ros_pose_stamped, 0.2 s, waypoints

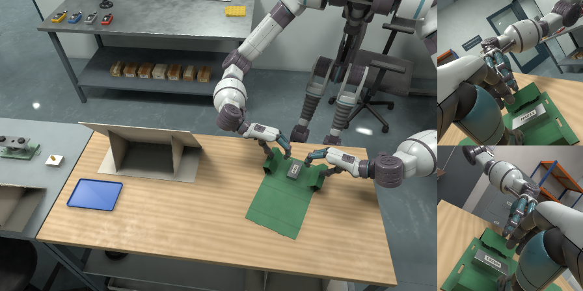R 629 -89 88, 0 51 -86, 0 86 51, 48, tips 21 25 153, 30 93 155, 6 93 154. L 629 69 88, 0 -52 -86, 0 86 -52, 48, tips 21 -25 153, 29 -93 155, 6 -93 154. Base. Camera 1416 73 1042, -57 -32 -76, -46 89 -3
right_pose: {position: {x: 0.6289, y: -0.0892, z: 0.0882}, orientation: {x: 0.003, y: -0.964, z: -0.267, w: 0.000}}
right_gripper: {position: 0.0481}
right_thumb: {thumb_x: 0.0212, thumb_y: 0.0247, thumb_z: 0.1533}
right_index: {index_x: 0.0297, index_y: 0.0931, index_z: 0.1547}
right_middle: {middle_x: 0.0060, middle_y: 0.0933, middle_z: 0.1543}
left_pose: {position: {x: 0.6294, y: 0.0690, z: 0.0882}, orientation: {x: -0.001, y: -0.963, z: 0.268, w: 0.001}}
left_gripper: {position: 0.0477}
left_thumb: {thumb_x: 0.0214, thumb_y: -0.0250, thumb_z: 0.1535}
left_index: {index_x: 0.0294, index_y: -0.0931, index_z: 0.1550}
left_middle: {middle_x: 0.0059, middle_y: -0.0930, middle_z: 0.1540}
base: {forward: 0.0000, left: 0.0000, turn_left: 0.000}

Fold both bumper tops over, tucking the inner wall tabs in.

right_pose: {position: {x: 0.6289, y: -0.0838, z: 0.0800}, orientation: {x: 0.001, y: -0.966, z: -0.258, w: -0.001}}
right_gripper: {position: 0.0517}
right_thumb: {thumb_x: 0.0223, thumb_y: 0.0207, thumb_z: 0.1533}
right_index: {index_x: 0.0297, index_y: 0.0927, index_z: 0.1539}
right_middle: {middle_x: 0.0060, middle_y: 0.0935, middle_z: 0.1543}
left_pose: {position: {x: 0.6294, y: 0.0638, z: 0.0809}, orientation: {x: -0.001, y: -0.967, z: 0.256, w: 0.001}}
left_gripper: {position: 0.0515}
left_thumb: {thumb_x: 0.0213, thumb_y: -0.0215, thumb_z: 0.1534}
left_index: {index_x: 0.0293, index_y: -0.0933, index_z: 0.1551}
left_middle: {middle_x: 0.0059, middle_y: -0.0933, middle_z: 0.1538}
